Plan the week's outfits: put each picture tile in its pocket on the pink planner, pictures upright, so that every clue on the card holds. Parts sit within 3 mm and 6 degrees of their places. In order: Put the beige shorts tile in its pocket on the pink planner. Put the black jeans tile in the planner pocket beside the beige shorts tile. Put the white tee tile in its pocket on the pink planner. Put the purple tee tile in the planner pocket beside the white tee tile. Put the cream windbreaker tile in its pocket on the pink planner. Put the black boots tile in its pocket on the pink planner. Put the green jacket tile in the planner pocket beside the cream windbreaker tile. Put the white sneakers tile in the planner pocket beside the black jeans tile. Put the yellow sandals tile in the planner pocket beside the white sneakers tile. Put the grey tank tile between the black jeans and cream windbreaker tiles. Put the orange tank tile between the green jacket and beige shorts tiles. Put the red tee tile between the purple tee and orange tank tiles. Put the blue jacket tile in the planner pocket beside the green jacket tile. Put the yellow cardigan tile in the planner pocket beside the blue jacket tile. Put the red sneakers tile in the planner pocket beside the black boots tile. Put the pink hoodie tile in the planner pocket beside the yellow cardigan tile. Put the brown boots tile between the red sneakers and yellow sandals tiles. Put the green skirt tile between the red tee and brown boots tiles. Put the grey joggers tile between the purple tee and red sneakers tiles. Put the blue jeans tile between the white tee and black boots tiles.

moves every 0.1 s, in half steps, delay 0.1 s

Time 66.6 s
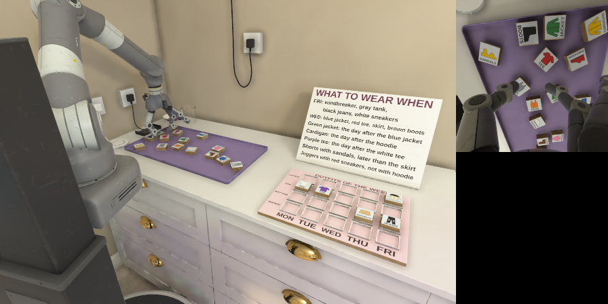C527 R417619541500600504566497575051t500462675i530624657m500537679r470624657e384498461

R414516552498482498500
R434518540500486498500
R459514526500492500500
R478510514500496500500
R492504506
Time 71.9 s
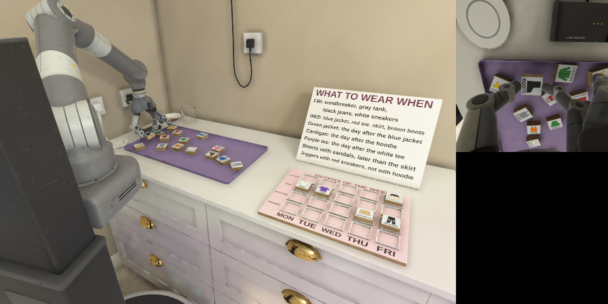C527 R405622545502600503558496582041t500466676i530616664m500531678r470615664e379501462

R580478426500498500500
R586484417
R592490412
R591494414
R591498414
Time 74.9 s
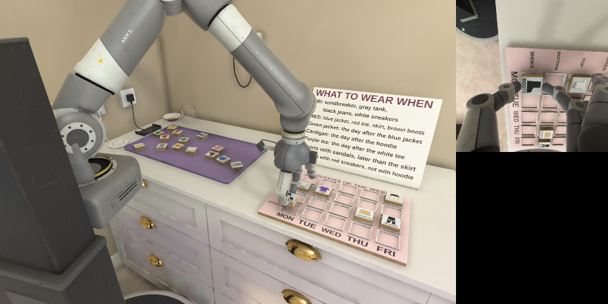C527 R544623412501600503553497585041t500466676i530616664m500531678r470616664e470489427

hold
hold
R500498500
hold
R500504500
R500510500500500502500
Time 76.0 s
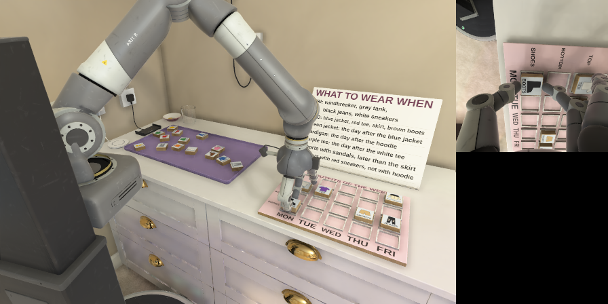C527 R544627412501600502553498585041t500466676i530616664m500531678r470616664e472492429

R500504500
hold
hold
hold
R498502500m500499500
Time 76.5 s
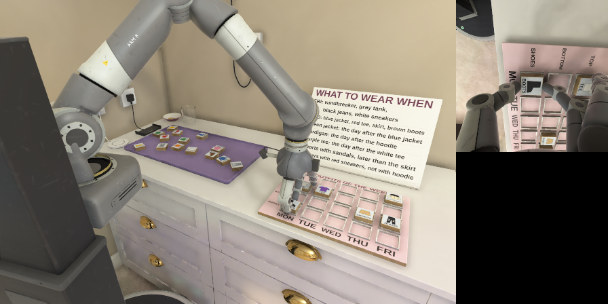C527 R544628412501600502553498585041t500466676i530616664m500531678r470616664e473492429

Rt500501500m500499500
R500500502t500498500m500502500
R500496502t500497500m500503500
R500492500t500496500m500504500
R498488500i500502498r500502499
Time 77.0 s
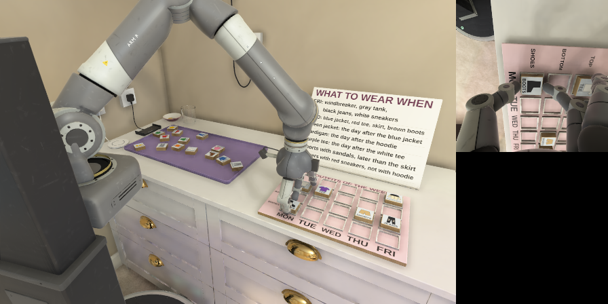C527 R544627412501600502553498585046t500464676i530616664m500534678r470616664e472492429

R492480508i500505496r500505496
R483472519i500507495m500501500r500506495
R469470536502500502500i500506495m500501500r500506495
R453476553502502502500i500504497
R436482574501502504500r500503498
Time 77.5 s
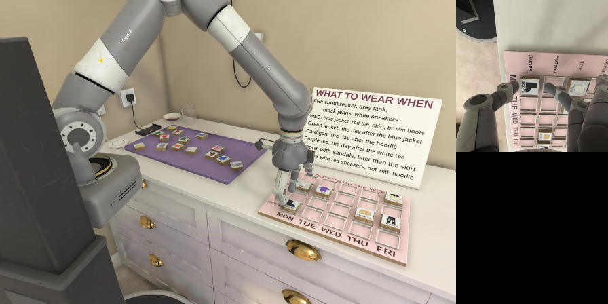C527 R539621418500600502553498585050t500462676i530622659m500535678r470622659e464486431

R423484589503502505500i500502499
R417490596503502505500e435478526
R415494596503502505500e437484527
R416498598503502505500
R417498596503502505500
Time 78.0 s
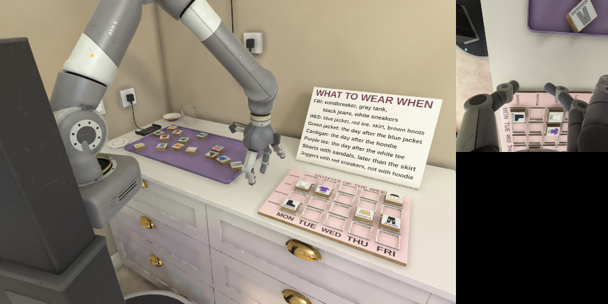C527 R517618443497600505555498583050t500462676i530624658m500536678r470625657e447480437

R417500594503500507500
R415500596503500507500
R417500596503502505500
R417500596505502505500
R417500594505502505500e454500520
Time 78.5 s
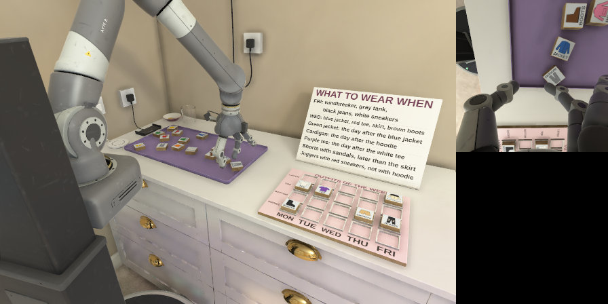C527 R492618472493599508557498582050t500462676i530624658m500536678r470625657e433478441

R417500596505502505500
R414500598
R417500596503502505500
R417500594505502505500
R417500596505502503500
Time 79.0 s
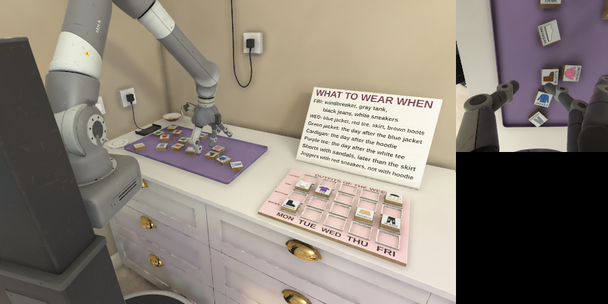C527 R471618496489599510559498581050t500462676i530624658m500536678r470625657e421480448

R415500596505500503500
R415500596505500505500e459520528
R417500594505502505500
R417500594505502505500
R417500594505502505500
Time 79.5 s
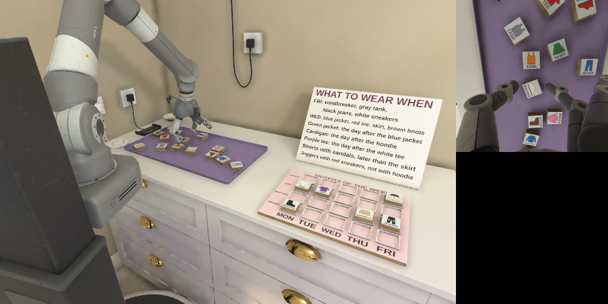C527 R447618523486598514560497580050t500462676i530624658m500536678r470625657e410486456

R417500596505502503500
R415502596505502503500
R415504596505502505500
R420508593505502505500e465548537
R425512588505502503500
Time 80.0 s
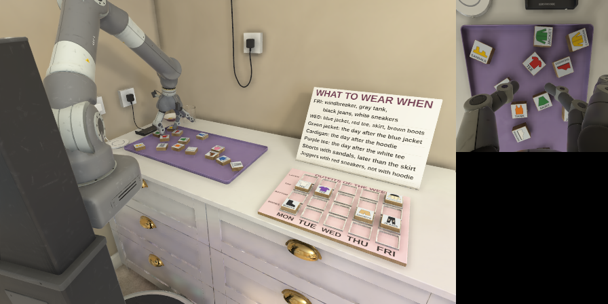C527 R422619552482597517562498579050t500462676i530624658m500536678r470625657e400497465

R436516574
R452518557503502503500
R472514535
R488510518504500501500
R494504507
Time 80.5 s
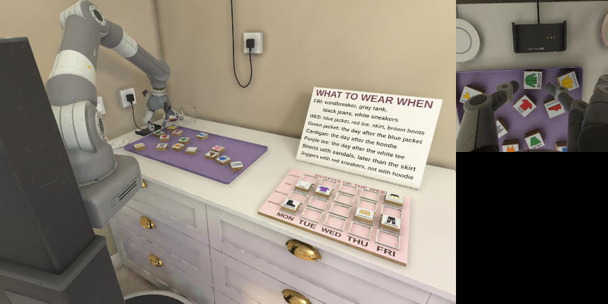C527 R410623565481596519562497578050t500462676i530624658m500536678r470625657e396507471

hold
R502500500
hold
hold
hold
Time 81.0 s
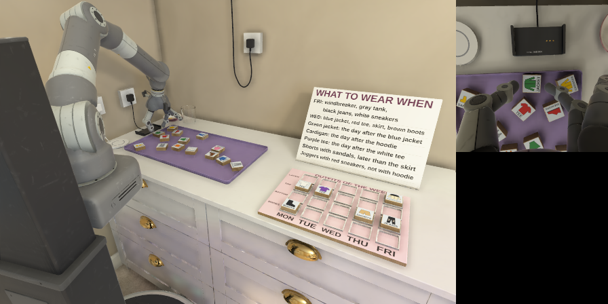C527 R409624566481596520562497578050t500462676i530624658m500536678r470625657e396507471

R502500500
hold
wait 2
R500512500
R502524502
R502528502
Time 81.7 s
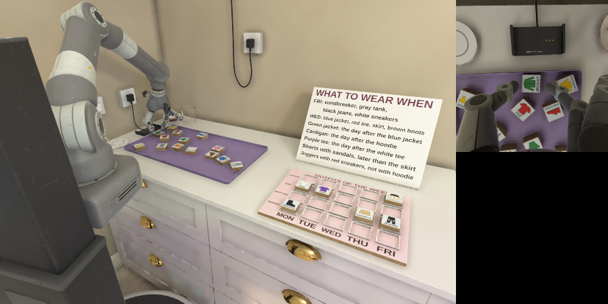C527 R410626566481596520562497578050t500462676i530624658m500536678r470625657e396508472

R500524500
R500516500
R500512500
hold
R500502498500498500500
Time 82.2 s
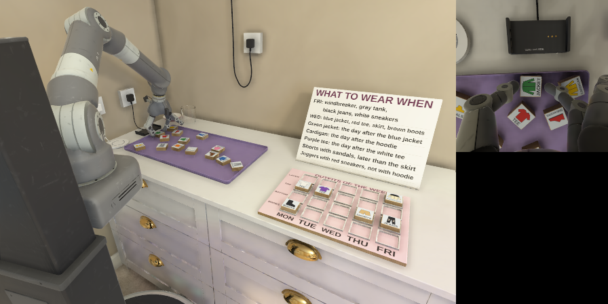C527 R410631566481596520562497578050t500462676i530624658m500536678r470625657e397510474

hold
R500500500
Rt500504500m500496500
Rt500505500m500495500
Rt500505500m500495500
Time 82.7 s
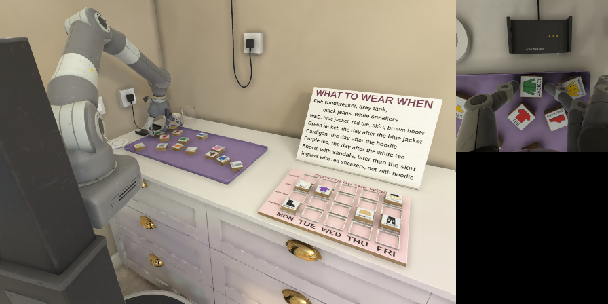C527 R410631566480596519562497579043t500465676i530624658m500532678r470625657e397511474

Rt500505500m500495500
Rt500501500m500499500
Rt500502499i500499500m500497499r500499501
R500498500i500498502r500497502
R500492500t500503499i500498502m500496499r500496503
R502482498r500497503
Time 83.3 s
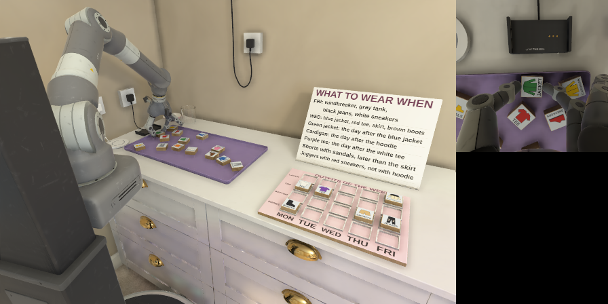C527 R410629566480596519562497579041t500467676i530620661m500531678r470621660e397510473

R510472494500504500500r500495504
R520466486500510500500
R537464473500518500500i500499501
R557470457500524500500
R579476442500534500500e507456469
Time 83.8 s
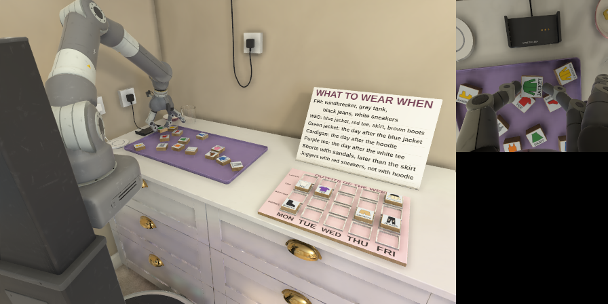C527 R418622560483596522571496570041t500467676i530620661m500531678r470616664e398501468

R595480431500542500500e507458467
R601486426500544500500e513462470
R603492427498544500500
R603498427498544500500
R601500426498546500500
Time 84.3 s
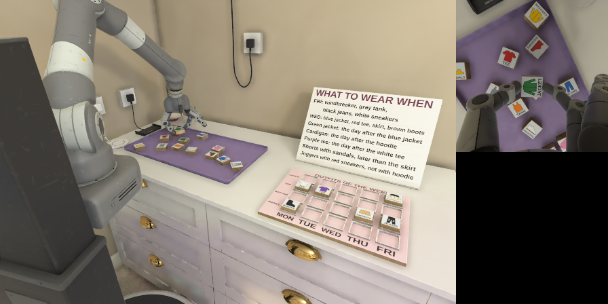C527 R446618540493596528594497535041t500467676i530620662m500531678r470616664e402491460

R601500426498546500500
R600498428500544500500
R603500427500544500500e517494496
R603500427498546500500e516500502
R600500428498544500500e520502504
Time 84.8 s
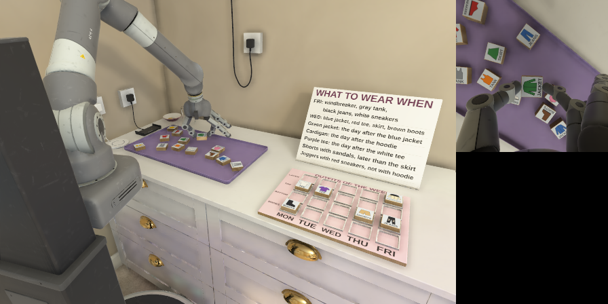C527 R477618518506596527599497487041t500467676i530620662m500531678r470616664e408488458

R600500428498544498500
R603500427498546498500
R603500427500546500500
R603500427500544500500
R603500427498544498500
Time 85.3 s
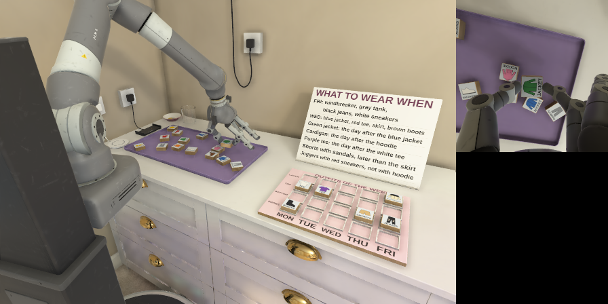C527 R503618500516596523587498450041t500467676i530620662m500531678r470616664e417491460

R600500428498546498500
R600500428500546498500
R602500429500544500500e546538525
R604500429500544500500
R602500429498544498500
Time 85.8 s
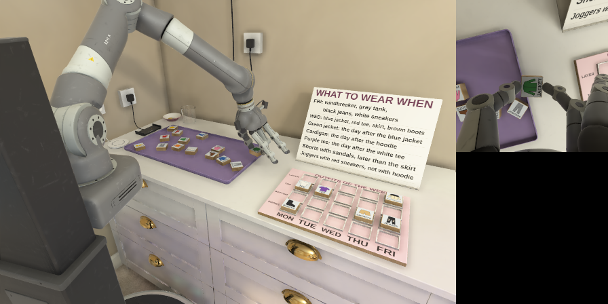C527 R531618480524596514558497418041t500467676i530620662m500531678r470616664e430500466

R603500427498546498500
R602500429500546498500
R602498429500544498500
R602498429500544500500
R602500429500544498500e578566499
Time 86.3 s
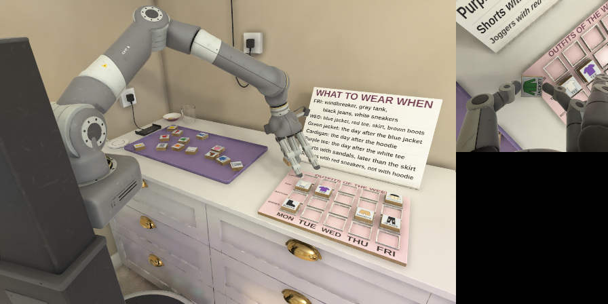C527 R560618460527596502518497402041t500467676i530620662m500531678r470616664e450514469

R602502429500544498500
R602500429498546498500
R605500427498546498500
R604504429500544498500
R602508431500542498500
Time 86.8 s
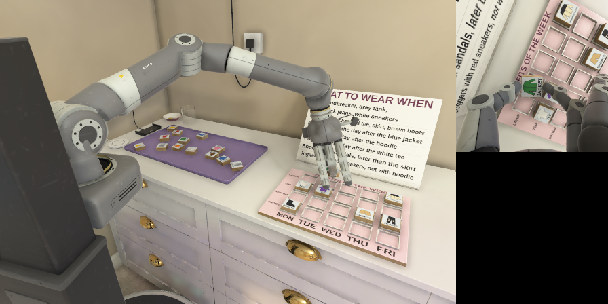C527 R588619440525596489474496404041t500467676i530620662m500531678r470616664e475533461

R595512433500540498500
R580516444501534496500
R561518458501526496500
R538512476500514498500
R522508486502506498500
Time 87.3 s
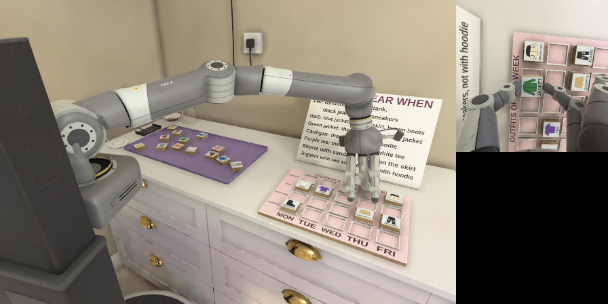C527 R607623426521596482447495415041t500467676i530620662m500531678r470616664e494548442

R509504496
R502502498500500498500
R500498502500500498500
hold
hold
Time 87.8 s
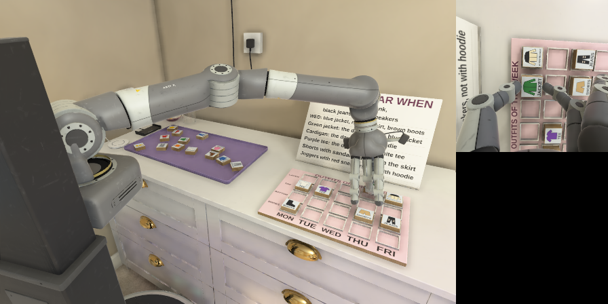C527 R609624425522596483446497416041t500467676i530620662m500531678r470616664e495548441

hold
R500500500
hold
R498500500
hold
R498500500
hold
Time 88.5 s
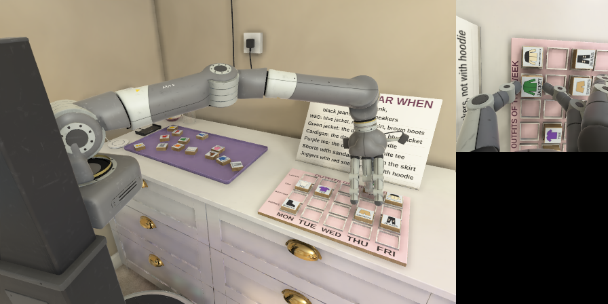C527 R608624425522596483446497416041t500467676i530620662m500531678r470616664e495548441

hold
R500506502
R498514502498500502500
R498518502
R500514500
R500510500
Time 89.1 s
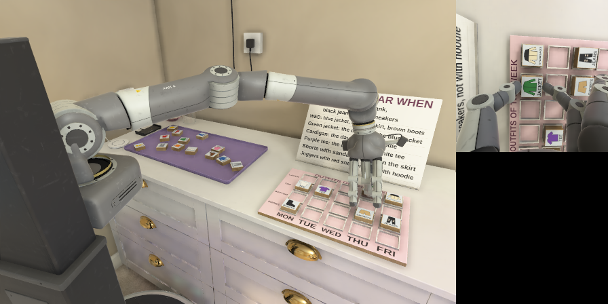C527 R608627425521596482446496416041t500467676i530620662m500531678r470616664e495550441

R500508500
R500506500
hold
hold
hold
R500502500t500501500m500498500
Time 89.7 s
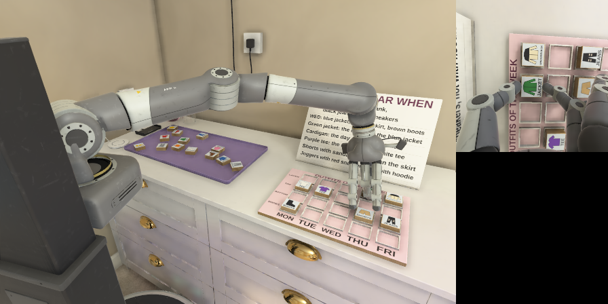C527 R608629425521596482446496416041t500467676i530620662m500531678r470616664e495551441

Rt500499500m500499500
Rt500498500m500502500
R498498500t500497500m500503500
R498494500t500496500m500504500
R498486502
R490478506500496502500i500502499r500503498
